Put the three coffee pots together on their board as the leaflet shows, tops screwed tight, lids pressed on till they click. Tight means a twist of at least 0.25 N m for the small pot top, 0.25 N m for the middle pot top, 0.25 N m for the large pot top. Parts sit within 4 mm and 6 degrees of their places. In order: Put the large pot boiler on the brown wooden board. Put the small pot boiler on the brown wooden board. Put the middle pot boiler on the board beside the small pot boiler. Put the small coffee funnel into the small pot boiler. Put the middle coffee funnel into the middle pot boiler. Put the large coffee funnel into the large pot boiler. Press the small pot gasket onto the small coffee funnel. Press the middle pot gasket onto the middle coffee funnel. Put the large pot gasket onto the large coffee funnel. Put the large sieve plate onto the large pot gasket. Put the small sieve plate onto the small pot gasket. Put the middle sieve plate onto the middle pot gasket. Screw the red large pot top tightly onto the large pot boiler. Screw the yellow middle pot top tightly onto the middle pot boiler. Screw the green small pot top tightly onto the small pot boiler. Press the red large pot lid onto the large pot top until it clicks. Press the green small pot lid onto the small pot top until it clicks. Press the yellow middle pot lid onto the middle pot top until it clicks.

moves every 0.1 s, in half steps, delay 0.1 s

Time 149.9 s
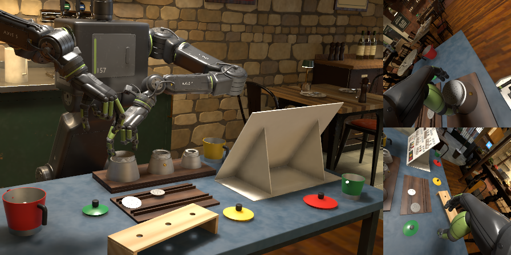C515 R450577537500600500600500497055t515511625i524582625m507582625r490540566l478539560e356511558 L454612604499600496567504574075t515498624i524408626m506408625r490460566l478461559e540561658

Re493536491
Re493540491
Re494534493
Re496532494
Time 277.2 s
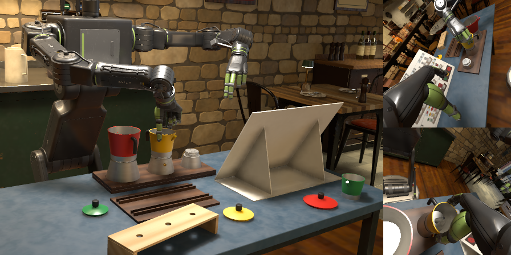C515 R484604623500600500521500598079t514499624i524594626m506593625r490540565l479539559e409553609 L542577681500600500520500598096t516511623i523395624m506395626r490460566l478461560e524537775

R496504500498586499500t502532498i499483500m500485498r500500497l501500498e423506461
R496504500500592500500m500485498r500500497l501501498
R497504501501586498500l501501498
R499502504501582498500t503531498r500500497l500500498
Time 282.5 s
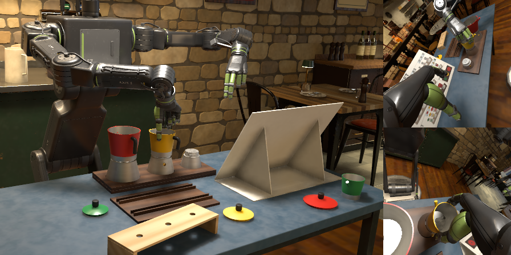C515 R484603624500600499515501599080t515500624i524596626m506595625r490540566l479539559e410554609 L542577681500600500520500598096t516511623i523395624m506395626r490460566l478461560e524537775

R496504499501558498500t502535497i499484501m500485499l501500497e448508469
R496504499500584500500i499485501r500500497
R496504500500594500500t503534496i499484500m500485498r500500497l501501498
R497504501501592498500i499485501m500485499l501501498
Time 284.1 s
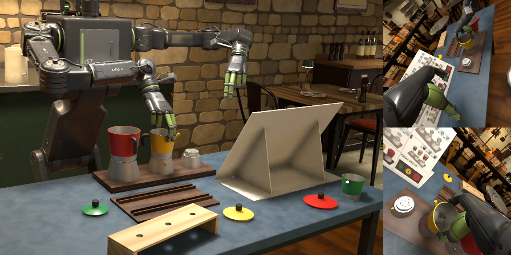C515 R484604624500600501540501408076t514503624i523594626m506594625r490542556l478541551e409559610 L542577681500600500520500598096t516511623i523395624m506395626r490460566l478461560e524537775

R498504499499582502500e566464539
R498502499499554502500e543472528
R496502499500528500500
R496502499500510500500
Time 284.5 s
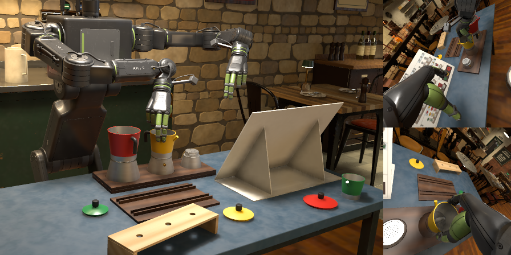C515 R484604624500600500489500401076t515503624i523594626m506594625r489543556l478542551e418553616 L542577681500600500520500598096t516511623i523395624m506395626r490460566l478461560e524537775

hold
hold
hold
Rt502521500i499490501m500491500e503488499
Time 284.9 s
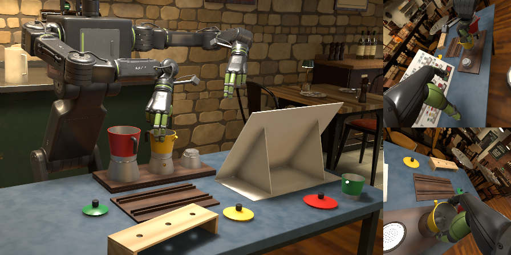C515 R484604624500600500487500401076t515503624i523594626m506594625r489543556l478542551e418554616 L542577681500600500520500598096t516511623i523395624m506395626r490460566l478461560e524537775

R498498499500498500500t500503500i500498500m500498500
R498486499500496500500t500498500i500502500m500502500e501478496
R498476499501488498500t500497500i500504500m500504500e497466490
R498464499501464498500t500491500i500507500m500508500r500499501l500499501e484444476
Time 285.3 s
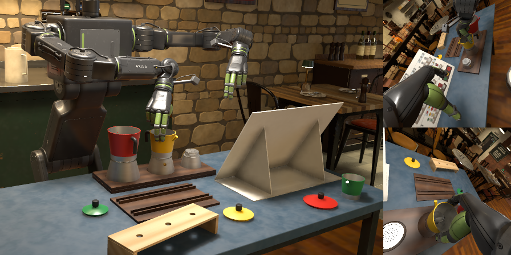C515 R484602623500600500491500400082t515499624i523597626m506596625r489543556l478542551e418548615 L542577681500600500520500598096t516511623i523395624m506395626r490460566l478461560e524537775

R496464500500436500500t500486498i500508499m501513500l500500503e460444461
R494474500500412500500t500489498m501510500r500498506l501498505
R496486500500398500500t500496499m501503500r500499504l501499503
R496494500500394500500r500498507l501498505
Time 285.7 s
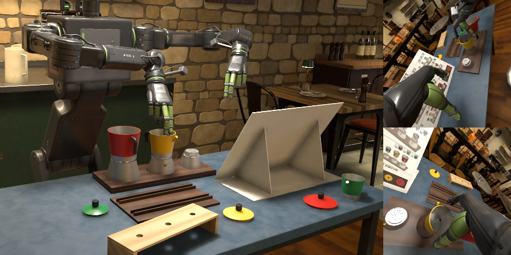C515 R484597624500600500541500409096t515487623i523605625m506608625r490541559l478540555e410541608 L542577681500600500520500598096t516511623i523395624m506395626r490460566l478461560e524537775

R496498500502394501500m500498500l501499504
R496498500500398500500r500499505
R497498501500404500500
R497498501502412501500
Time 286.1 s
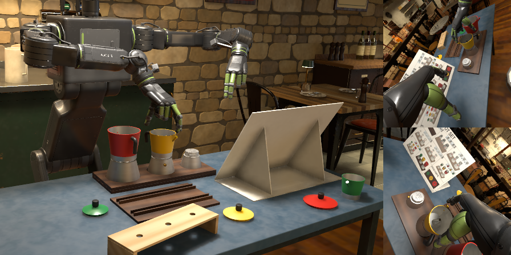C515 R483597624499600499596501473096t515488623i523605625m507606625r490540566l479539559e391539598 L542577681500600500520500598096t516511623i523395624m506395626r490460566l478461560e524537775

R498498499503422499500
R498496499501428498500
R496498499501428498500
R498498499503428499500
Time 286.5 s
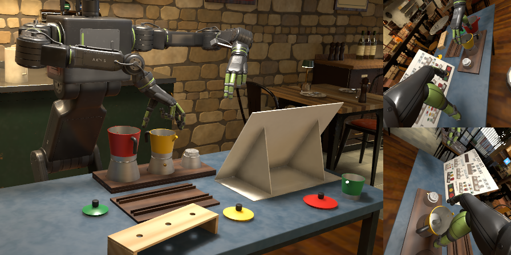C515 R484596624499600499597501523096t515488623i523605625m507606625r490540566l479539559e388540597 L542577681500600500520500598096t516511623i523395624m506395626r490460566l478461560e524537775

R498498499500428500500e530540512
R497502501500418500500e547558523
R495508502500406500500
R495516502500404500500
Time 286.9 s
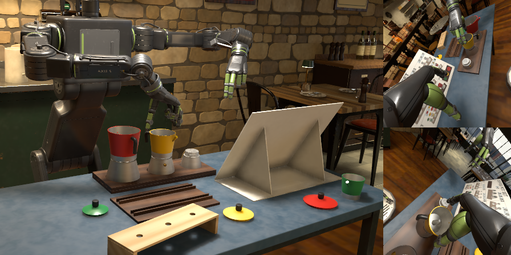C515 R484597624500600500568500573096t515488623i523605625m507606625r490540566l479539559e393548600 L542577681500600500520500598096t516511623i523395624m506395626r490460566l478461560e524537775

R497528501500408500500
R497526501500430500500
R495518502500460500500t500502501i500499501m500499500
R494510500497482501500t500516501i500488501m500488500
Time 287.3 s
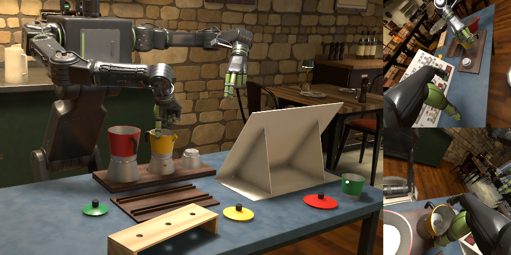C515 R484602624500600501516499599096t515488623i523605625m507606625r490540566l479539559e409552608 L542577681500600500520500598096t516511623i523395624m506395626r490460566l478461560e524537775

R494504498497496501500i500487501
R498500499498502499500t500508501i500488500m500488500
R499502504500504500500t501499502i500499500m500499500
R498502506500512500500t501506503m500499500r500500499l500500499 L494502498501496503500
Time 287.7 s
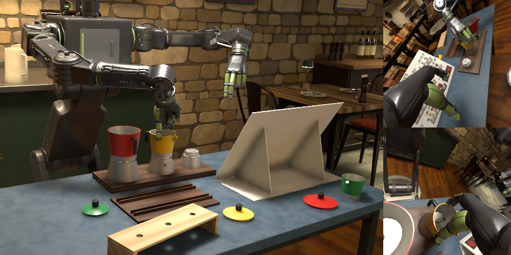C515 R483603623500600500513500599084t514494625i524593625m507594625r490540566l479539559e411552610 L542577681500600500520500598096t516511623i523395624m506395626r490460566l478461560e524537775

R499504504500526500500t500507502i500500501m500499500r500501498l500500498 L488508493502490505500
R496504500500550500500t501512502i500497500m500496500r500500497 L472520483505478509500
R496504499501576498500t501511501i500496500m500495500r500500497l500501498e428510463 L457534472507462516500
R496502499501590498500t502512501i500495500r500500497l500501498 L446544464503452525500
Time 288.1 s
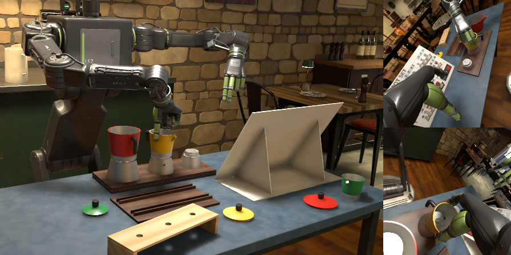C515 R484604624499600499540501592082t514496625i524593626m507593625r490540564l479539557e405554606 L538581678494600502507498600096t516511623i523395624m506395626r490460566l478461560e525537774

R497500501501592498500t501511501i499494501m500494500 L438552461495446530500
R499498502501586498500t500511501i499491501m500492500r500501498l501500498 L437556463488444530500
R499498502500576500500t500512501i499490501m500491500 L440554468481450527500
R497498501500570500500t500514501i499490500r500501498 L443548471476456523500
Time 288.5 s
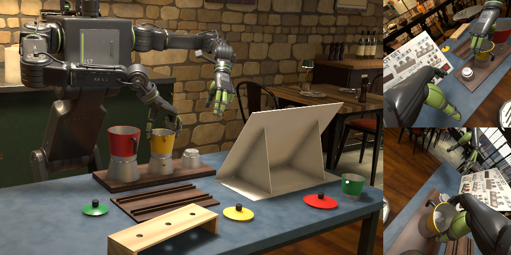C515 R484605624500600500588500548078t515500625i524592626m507592625r490541561l479540555e390554600 L524592669474596491469500595096t516511623i523395624m506395626r490460566l478461560e525540773

R498498499500566500500t501516501m500491499 L446544472473460519500
R496498499500558500500 L451538477473468515500
R496498499500548500500t502518501i499490500m500490499l500501499 L456532481472474511500
R497498501500544500500 L460528482474476507500e494546500
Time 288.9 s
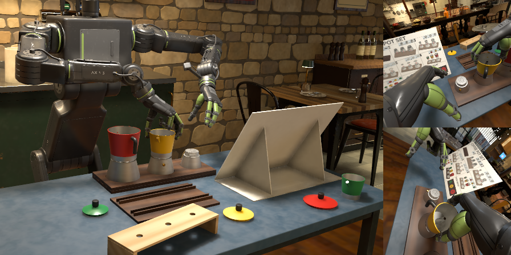C515 R484605624500600500600500500076t515500625i524592625m507592625r490541560l479540554e387552598 L512603662466586462443513581096t516511623i523395624m506395626r490460566l478461560e524546775

R497498501500544500500t501520501i499488501m499488499r500501499l500501499 L460526482476478508500e491560496
R498498499499548502500 L458530481476476508500
R498498499499564502500t501522501i499487501m500487499r500501498l500500499 L444532472473466509500
R497498501500580500500t501523500i499486500 L430530464470456512500
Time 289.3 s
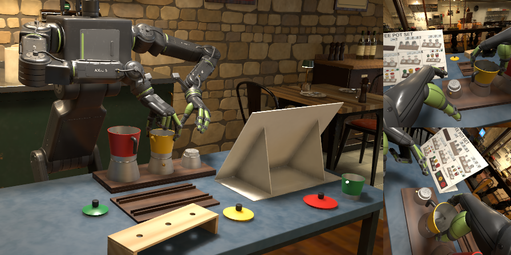C515 R484605623500600500595500469076t515500625i524592626m506592625r490542559l478541553e389553599 L504608658469577444430521568096t516511623i523395624m506395626r490460566l478461560e522556774

R497500501500592500500t501525500i499485500m500486499l500500499 L424518457476448518500
R498500499502600501500 L423504455484442524500
R498498499502602501500t501527499i498485500m499485498r500500499e582518549 L431490458493444528500
R497500501501600503500t501528499i498484500m500484498l500501499e581504551 L443482465499450530500
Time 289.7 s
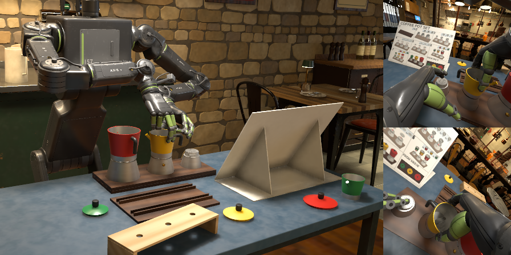C515 R484605623501600500544500410075t515501625i524591626m506592625r490542557l478541552e405559608 L487610647487562423405513527096t516511623i523395624m506395626r490460566l478461560e508591757

R497500501499580502500t501529499i498483500r500501499e566488541 L459484473501464524500
R497500503499554502500e545484528 L472490483502478516500
R497498503501528503500 L484492492502488507500
R497498503502510501500
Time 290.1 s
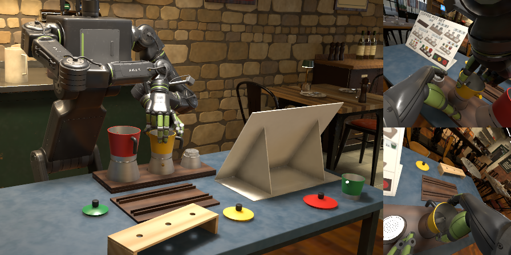C515 R484605623500600499503499400075t515501625i524591626m507592625r490543557l478542551e414557614 L482608643493561421400500508096t516511623i523395624m506395626r490460566l478461560e500600745

hold
R497498501502500501500
hold
hold
